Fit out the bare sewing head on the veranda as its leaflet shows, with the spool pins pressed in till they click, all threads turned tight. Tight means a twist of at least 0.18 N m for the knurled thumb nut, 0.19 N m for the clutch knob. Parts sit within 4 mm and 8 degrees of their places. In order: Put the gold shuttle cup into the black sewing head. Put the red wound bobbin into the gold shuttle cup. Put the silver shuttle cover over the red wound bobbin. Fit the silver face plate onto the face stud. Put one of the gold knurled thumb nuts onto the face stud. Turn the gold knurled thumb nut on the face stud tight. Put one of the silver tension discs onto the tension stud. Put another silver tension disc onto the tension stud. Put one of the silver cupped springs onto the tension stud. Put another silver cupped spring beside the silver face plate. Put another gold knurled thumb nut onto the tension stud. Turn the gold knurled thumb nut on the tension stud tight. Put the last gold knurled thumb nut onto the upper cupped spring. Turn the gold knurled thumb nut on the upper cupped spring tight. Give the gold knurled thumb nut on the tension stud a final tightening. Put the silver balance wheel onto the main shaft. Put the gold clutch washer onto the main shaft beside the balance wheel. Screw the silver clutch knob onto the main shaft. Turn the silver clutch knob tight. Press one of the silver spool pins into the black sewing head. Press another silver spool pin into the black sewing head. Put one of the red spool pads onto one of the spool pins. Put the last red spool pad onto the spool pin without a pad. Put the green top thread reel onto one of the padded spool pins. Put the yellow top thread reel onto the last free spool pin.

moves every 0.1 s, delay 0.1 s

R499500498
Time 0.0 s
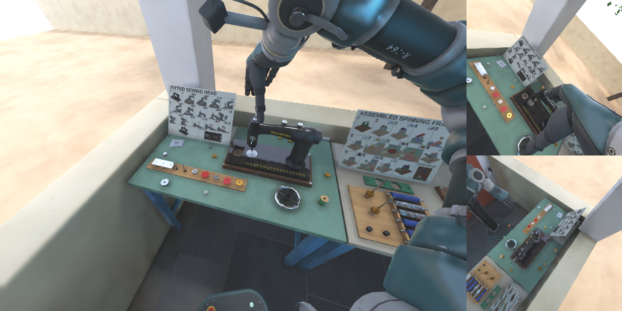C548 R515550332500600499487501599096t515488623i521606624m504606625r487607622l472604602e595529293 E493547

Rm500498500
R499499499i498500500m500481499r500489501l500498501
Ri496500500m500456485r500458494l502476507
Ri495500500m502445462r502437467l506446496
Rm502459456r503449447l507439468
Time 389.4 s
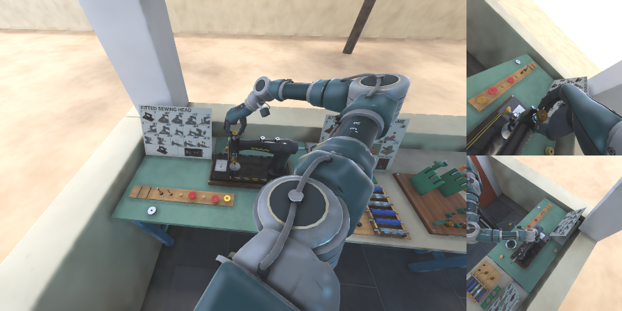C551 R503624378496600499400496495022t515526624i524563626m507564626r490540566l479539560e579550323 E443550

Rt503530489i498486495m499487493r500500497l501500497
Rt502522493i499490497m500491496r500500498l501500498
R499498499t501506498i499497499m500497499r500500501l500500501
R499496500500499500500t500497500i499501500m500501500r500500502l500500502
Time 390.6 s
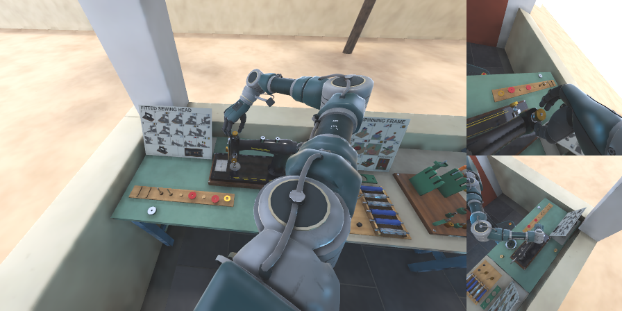C551 R503624378496600497423495437035t515521624i524571625m507572625r490540566l479539560e565555333 E443550

R501499497500499499500
hold
hold
R500500499t500502500i500498500m500497500
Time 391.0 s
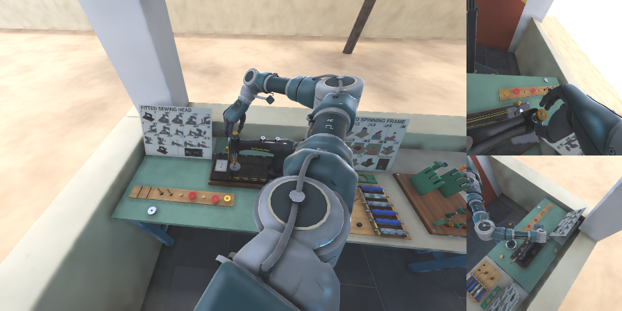C551 R504624378497600496424495435035t515522624i524572625m507572625r490540566l479539560e565556333 E443550

R501500498500502500500t500504500i500495500m500495500
R501499497500515500500m500495500
R501499497500531500500t500504500i500495500m500495500
R502499497501545500500t500503500i500495500m500495500
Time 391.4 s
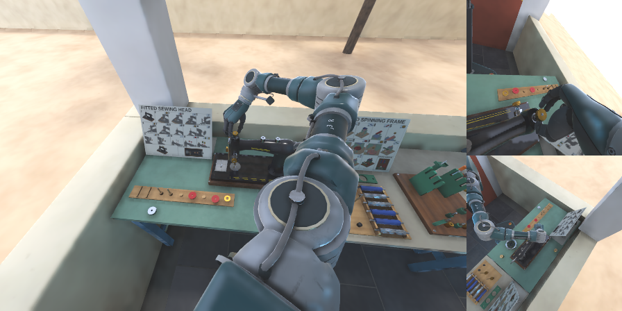C551 R504624378497600497416495446026t515526624i524567625m507567625r490540566l479539560e570554329 E443550

R501499497501550500500t500503500i500495500m500495500e536488473
R500498497500534501500t500498500i500495500m500495500
R499498499500514501500t500504499i499497499m500497499
Rt502518495i499493497m499492496r500500498l500500498
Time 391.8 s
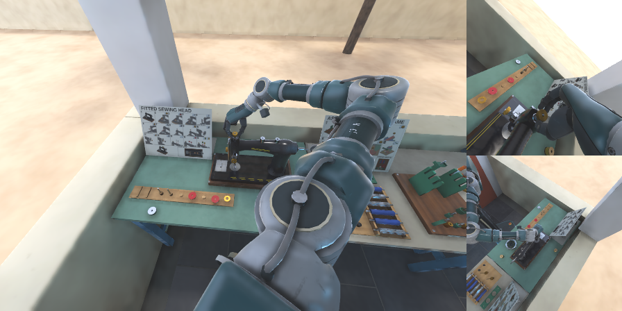C551 R503625378496600499400496495021t515527624i524563626m507563626r490540566l479539560e579551323 E443550

Rt503530489i498487495m499486493r500500497l501500497
R500499499501503501500t503532488i498485495m499486493
R499499499501516500500t503531488i497484495m499485493r500500497l501501497
R499499499500530499500i497484494m499484493r500500497
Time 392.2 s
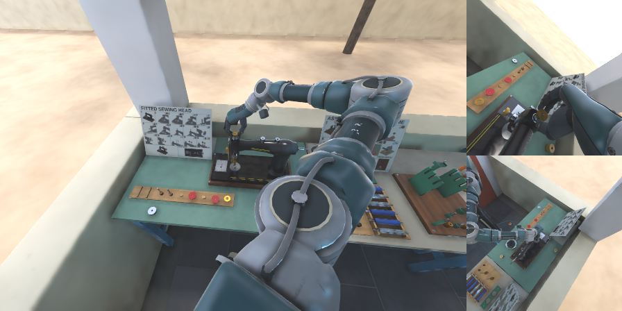C551 R504625378495600500400495501017t514530624i524561625m506562625r490540563l479539557e581550321 E443550

R499499499500532500500t505531487i497485494r500500497l500500498
R499499500501520501500t508531487r500500497l500500498
hold
Rt512531487m500484492r500501497l500501498
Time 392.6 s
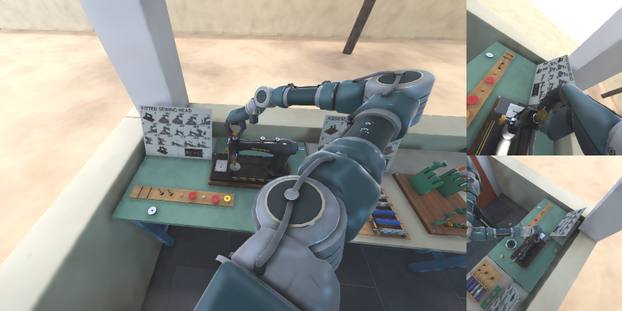C551 R504625378496600501406496534015t509530623i525559625m506562625r491540560l479540554e584546318 E443550

hold
R499499499500504500500t513531488l500501498
R499499498500513499500t512531487i495484493r499501499
R499499498500521499500
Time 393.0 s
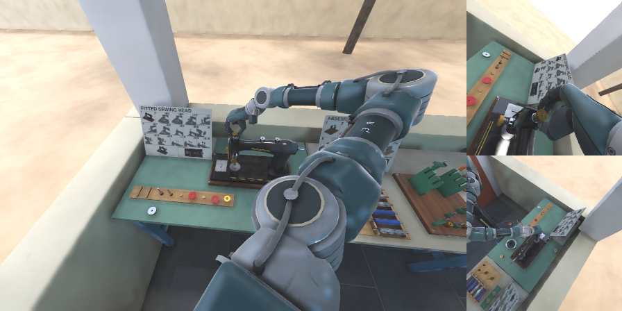C551 R504625378496600502407495537016t511530623i525560625m507561625r491541557l479541552e584545318 E443550

R498499498500519500500e496482501
Rt512532486m498485493r500501499
R499499499
hold
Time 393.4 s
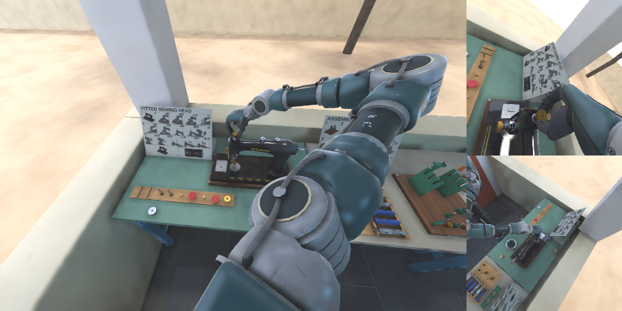C551 R504625378497600502418496557016t511529624i523561625m507561625r490542556l478541551e583540318 E443550

R499499499501501500500
hold
hold
Rt513532486m499486493r500501499l500501500
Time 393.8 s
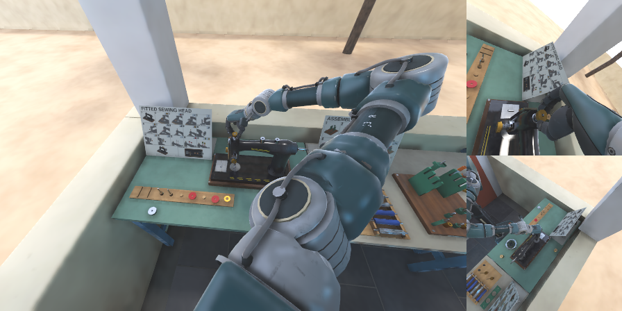C551 R504625378497600503418496557016t512529624i523561625m506561625r490542556l478541551e583540318 E443550

R499499499500506500500
R499499499500514500500
R499499499500520500500e500501500
R499499499500519500500
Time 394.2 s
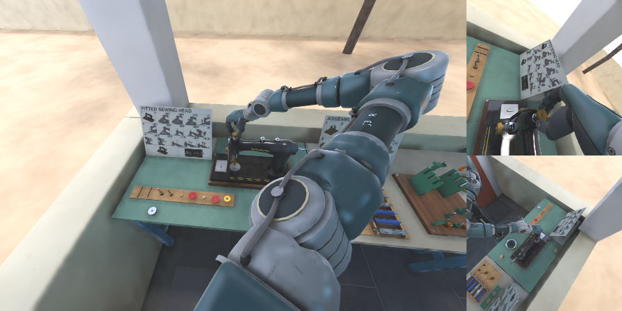C551 R504625378497600503423496563017t514529624i523561625m505561625r490543556l478542551e582538318 E443550

R499499499500511501500
hold
hold
R499499499500514499500
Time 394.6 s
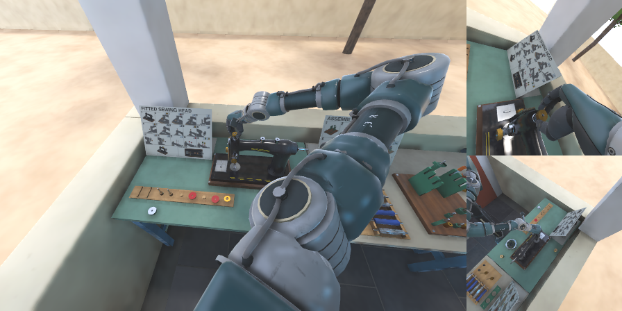C551 R503625378497600503434496575017t514529624i523561625m505561625r490543556l478542551e583540317 E443550

R499499499500526499500
R499499500501522500500
R499499500501510501500
hold
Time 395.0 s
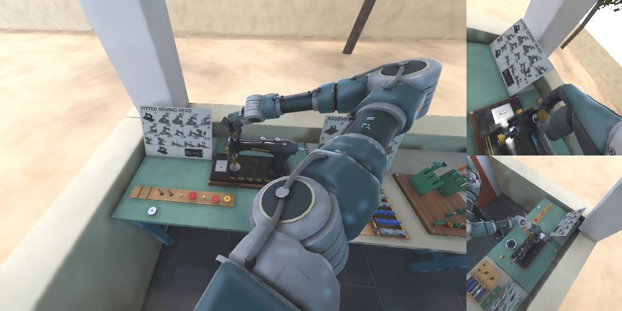C551 R504625378499600504454496589017t512529624i523561625m505561624r490543556l478542551e583542318 E443550

R498499498500501500500t512533486m500489496
hold
hold
Rt509527490i498486495m500493497
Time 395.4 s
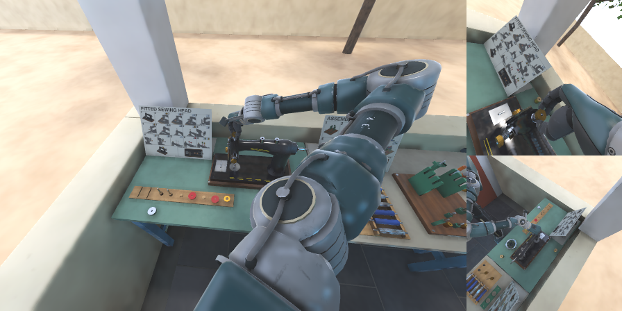C551 R504625378499600505455495589016t514529624i523562625m505559624r490543556l478542551e582542318 E443550

R497499498t504511497i499494498m500497498
Rt500499500i500501500m500501500
Rt500499500i500501500
Rt501499500i500502500m500501500
Rt502499500i500503500m500502500
Rt502497500i500505500m500507500r500500501l500500501
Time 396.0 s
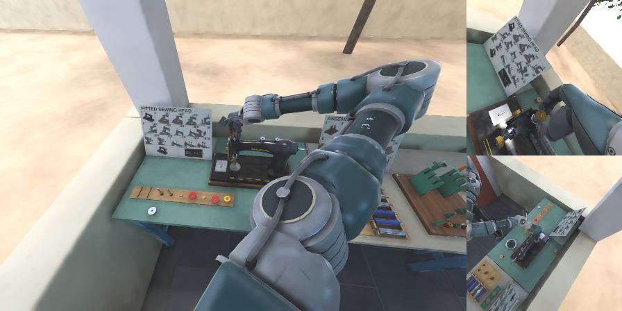C551 R504625378499600505456495590021t512526624i523563625m505560625r490543556l478542551e583542318 E443550

Rt502494500i500507500m500512500r500499504l501498503
Rt502495500m501511500r500497505l501497504
Rt501498500i501504500m501505500r500498506l500499504
Rt500501500r500499503l500499502
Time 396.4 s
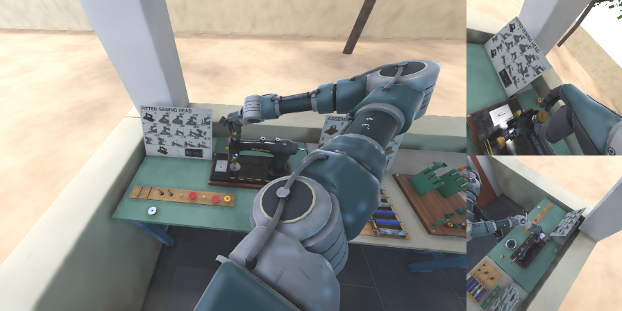C551 R503625378499600505455495589035t515521624i523570625m505571625r490541559l479540554e583542319 E443550

R500498498r500500502l500500502
R500497498500499500500t500501500r500500502
R500498498500493500500l500500502
R500500499500486500500r500500502
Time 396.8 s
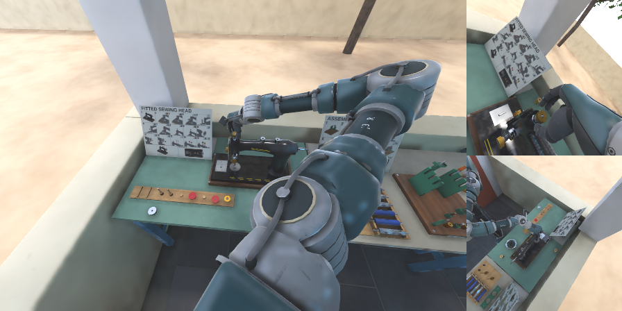C551 R503624378499600504454496589035t515521624i524572625m506572625r490540563l478540557e583542318 E443550

R501501499500479500500r500500502l500500502
R501501499500475500500r500500502
R500501499500482500500l501500501
R499500499500492501500
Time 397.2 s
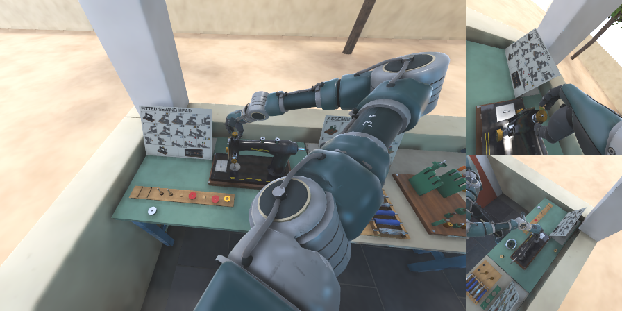C551 R504625378498600503430496571035t515521624i524572625m506572625r490540566l478540559e582538318 E443550

hold
hold
hold
hold
R500500498
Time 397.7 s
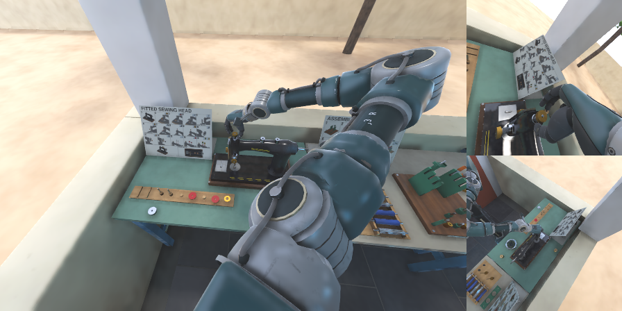C551 R503625378497600503428496569035t515521624i524572625m506572625r490540566l479540559e582538318 E443550

R500499497
R500499497
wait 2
Rt500504500i500497500m500497500
Ri500496500
Rt500504500i500496500m500496500
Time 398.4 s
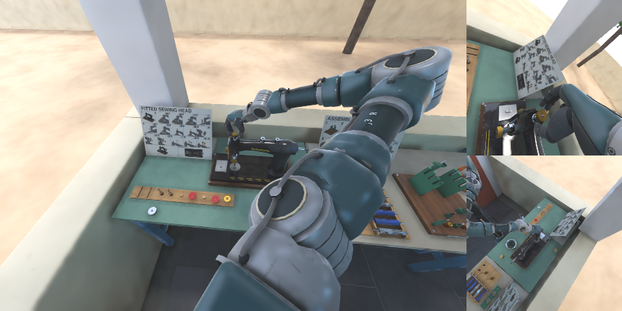C551 R504625378497600503428496569034t515522624i524571625m506571625r490540566l479540559e582537318 E443550

Rt500504500i500496500m500496500
Ri500496500
Rt500503500i500496500m500496500
Rt500498500i500496500m500496500
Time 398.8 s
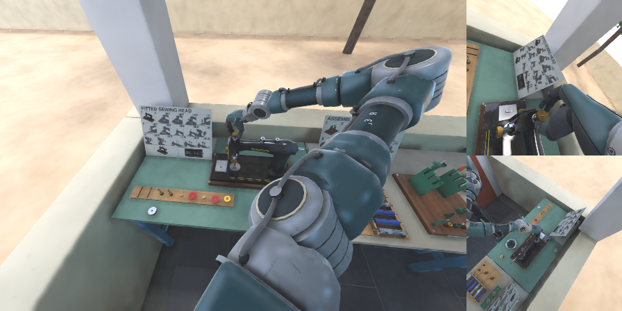C551 R504625378497600503428496569025t515527624i524566625m506566625r490540566l479540559e582537318 E443550

Rt500498500i500496500
Ri500496500m500496500
Ri500496500m500496500
Rt500503500i499499500m500499500
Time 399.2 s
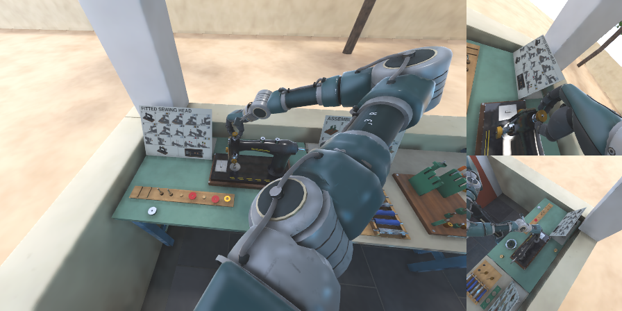C551 R504625378497600503428496569021t515525624i524561625m506562625r490540566l479540559e582537317 E443550

Rt501517496i498494498m500495498r500500498l500500499
Rt503528490i498488495m499489494r500500497l500500497
R500500498t504532487i498484493m499486493
R500500498500504499500r500500497l501500498
R499500498500514499500t503531488i496483493m500484493r500500497l501501498e504510499
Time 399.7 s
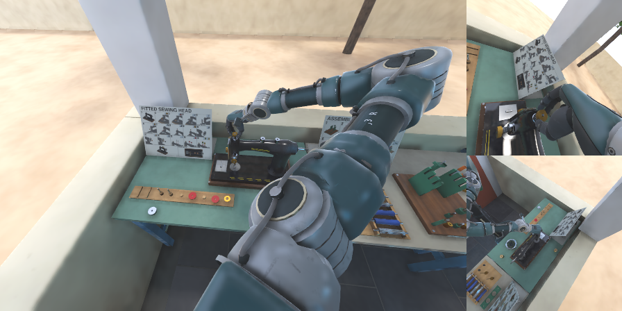C551 R504625378497600503429496570016t515530624i525560625m505561624r490540563l479540556e582537318 E443550

R499500498500523500500l501501498
R499500499501527500500t505530488r500500497l500500498
R500500499501528500500l500500498
R501499500501526500500t510531488i498484494m499483492r500501497l500500498
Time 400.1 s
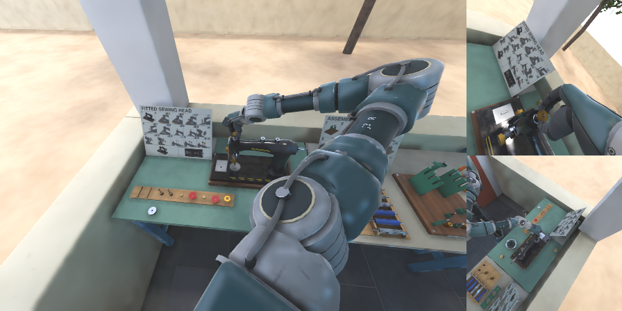C551 R503625378499600504453496588016t509529623i523559625m506562625r490540560l479540554e583542318 E443550

R503499501500521500500
R504499500500513500500t515531488i498487495m499481491l500501498
R503499500500506500500t516531487r499501498
hold
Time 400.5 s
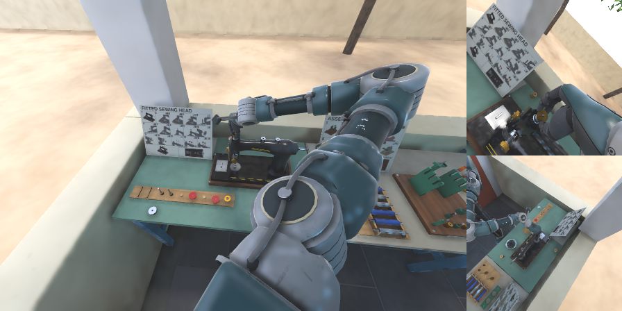C551 R504625378499600505476495597015t508530623i526557625m506562625r490541557l479541551e582545321 E443550

Rt516531487i495486494r499501499
hold
R503499500500505499500
R504499500500511499500
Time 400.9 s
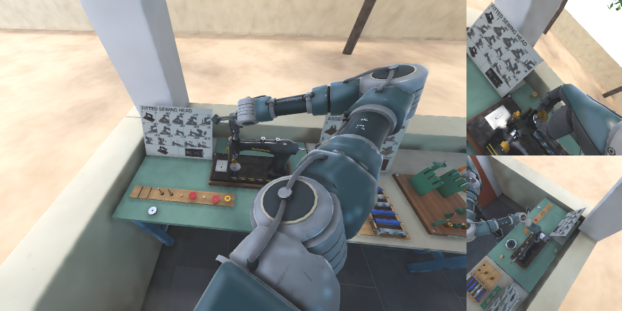C551 R504625378499600505477495597015t515530624i525557625m506562625r490542556l478541551e582545321 E443550

R505499500500510500500
Rt498528489i496485494m499478489r500501499
Rt492516493i497487495m500484493
R506499495500501499500
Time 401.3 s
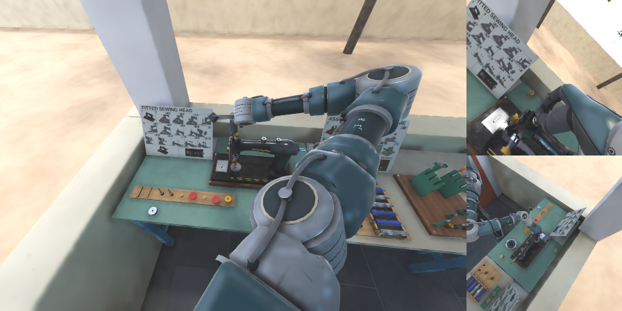C551 R504625378500600505486495599000t528548618i523553624m509558624r490542556l478541551e581546321 E443550

Rr500501500
hold
Rt494512494
Rt493506497i499492496m497489494r500500501l500500501
R507499495t492489504i501505500m498500498r500500503l501499503
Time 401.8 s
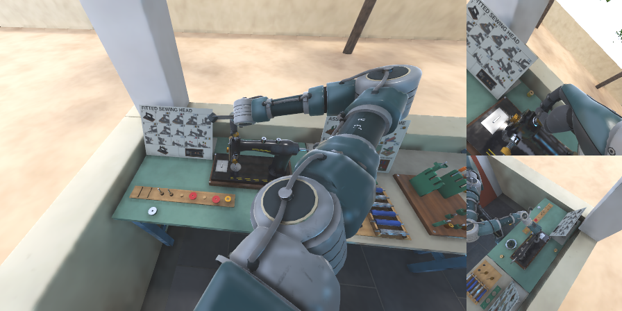C551 R504625378500600505487495599000t528549618i522554624m509559625r490543556l478541551e581546321 E443550

Rt490475506i501515501m500510500r500497508l501498507
Rt490471507m500513501r500498505l500499504
R506500496t487466507i501514501m499512501l500499502
Rt484464506i500507500m499505500r500500502l500500502
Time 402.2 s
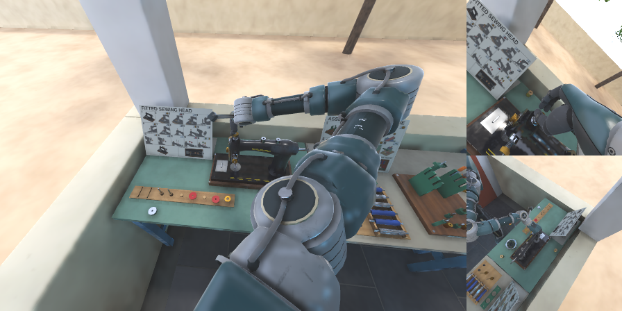C551 R504623378500600506487494599013t529541620i523567625m507569625r490541563l478540557e581545321 E443550

Rt484471502i500503500
Rt494498500r500500502
R496499499t500509500r500500502l500500501
R496498497500499500500t502512500
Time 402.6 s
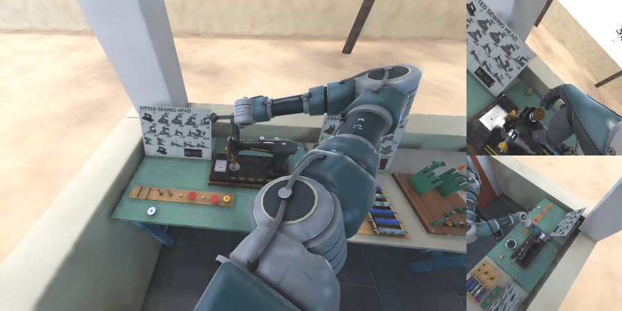C551 R504625378501600505487495599045t512512624i524572625m507572625r490541565l479540558e580546322 E443550

R497497497500493500500t502507500
R498497498500486500500l501500501
R500498499500476500500
R500500498500468500500
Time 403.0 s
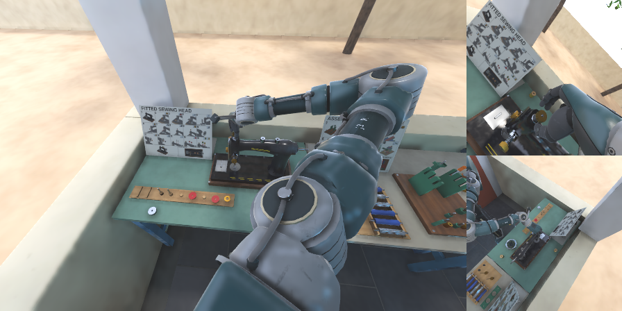C551 R503624378500600504474496596036t515521625i524572625m507572625r490541566l479539559e581545321 E443550

R501500498500467501500
R501501498500469501500
R500501499500474501500e494481501
R499500500500485501500
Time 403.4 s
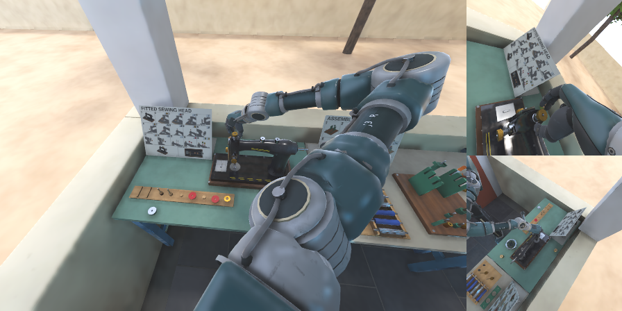C551 R504625378497600503431496572036t515521625i524572625m507572625r490541566l479539560e582537318 E443550

hold
R499499498500499500500
hold
hold
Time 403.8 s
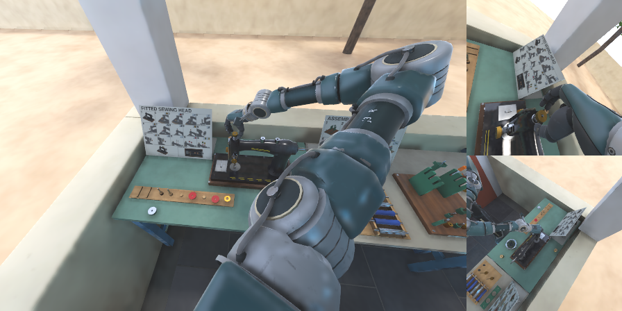C551 R504625378497600503428496569036t515521625i524572625m507572625r490541566l479539560e581536318 E443550

Rt500504500i500497500m500497500
Rt500505500i500496500m500495500
Rt500505500i500496500
Rt500505500i500496500m500495500
Rt500505500i500496500m500495500
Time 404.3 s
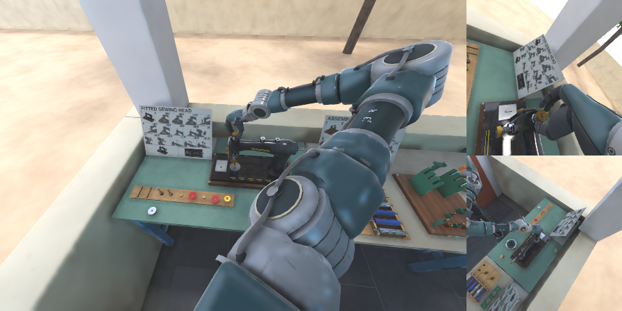C551 R504625378497600503428496569026t515526625i524567625m507567625r490541566l479539560e581536318 E443550

Rt500500499i500496500
Rt500499499i500496500m500495500
Ri500496500m500495500
Ri500496500m499500500
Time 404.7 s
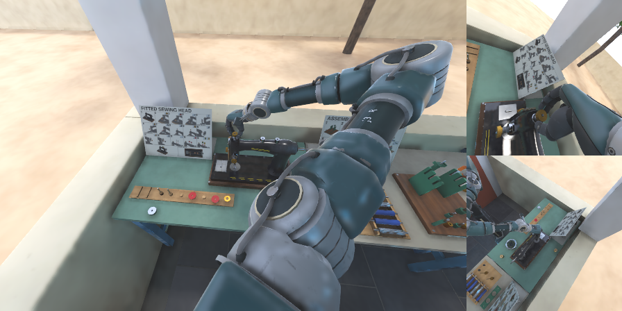C551 R504625378497600503428496569022t515526624i524563625m507563625r490541566l479539560e581536318 E443550

Ri500495500m500501500
Ri500499500m500499500
Rt501513497i499495498m500493497r500500499l500500499
Rt502520495i498492497m499489496r500500497l500500497
Rt502517496m499491496
R500500497500502500500t502519494i498491496m500490496r500500497l501500497
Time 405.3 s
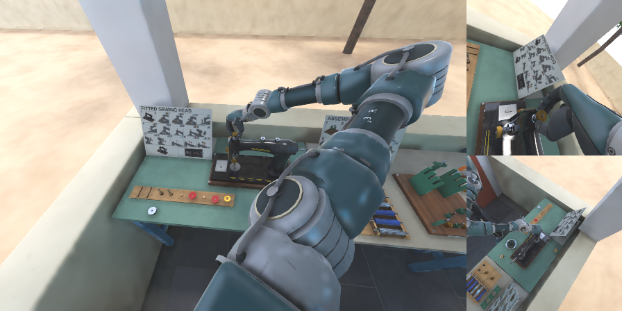C551 R504625378497600503428496569018t515528624i523560625m506561625r490541564l479540558e581536318 E443550

R500500497500511500500t502522493i498489496m500489495r500500497l501500498e504509499
R500500497500521500500l501500498
R499500498501527500500t504526490i498486495m499486493r500500497l500500498
R499500498501528499500t507529488i498485494m499483492l500500498
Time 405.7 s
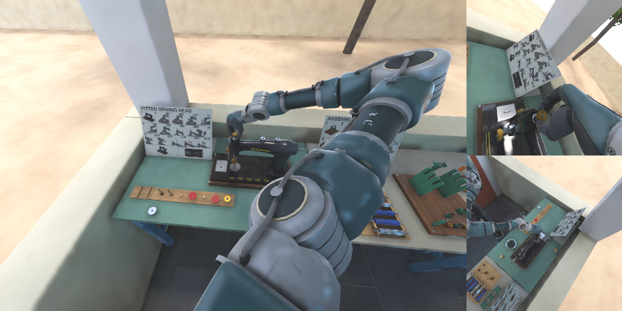C551 R504625378498600503438496579017t512529624i523560625m506562625r490540561l479540555e583539317 E443550

R500499499501526500500t509530488r500501497l500500498
R502499500500522500500t511530488m499481491r500501497l500501498
R503499500500516500500t514530489
hold
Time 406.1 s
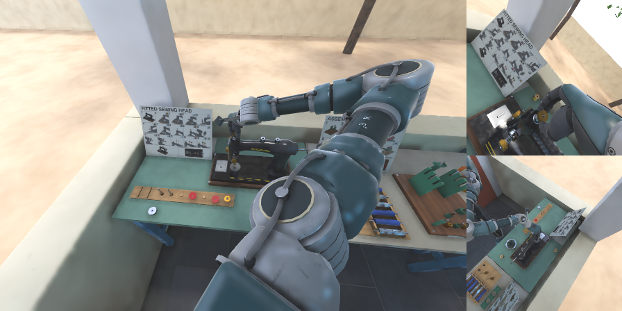C551 R503625378499600505470495595015t507530623i525558624m507562626r490541558l479540553e581543320 E443550

Rt514530488m497484492r499501499l500501499
hold
Rt514530488i496484494r500501499
Ri496483493m500487493r500501499
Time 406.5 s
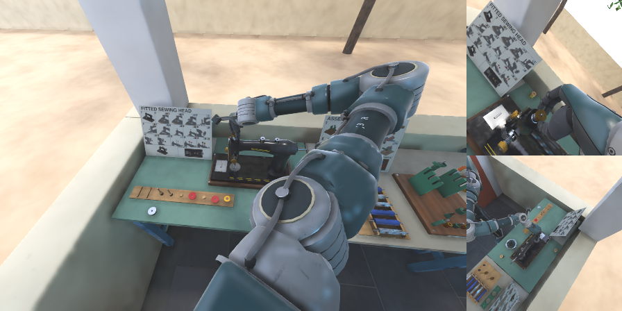C551 R504625378500600505476495597014t510530623i525561625m505557624r490542556l478541551e581544321 E443550

Rt510522493i496486495m501493497
Rt503508498i498495498m500498499
R498498498t499499500i500500499m500501501r500499500
Rt499499500i500501500m500502500
Rt500498500i500501500m500502500
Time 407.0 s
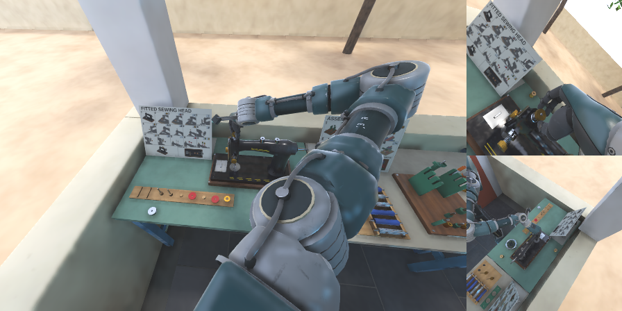C551 R504625378500600505477495597018t510528623i525564625m504559624r490542556l478541551e581543320 E443550

Rt500498500i500502500m500502500
Rt501495500i500505500m500508500r500500502l500499501
Rt503492500i499508500m501513500r500499504
Rt504495501m502513500r500499503l500498505
Rt503498501m501506501r500499506
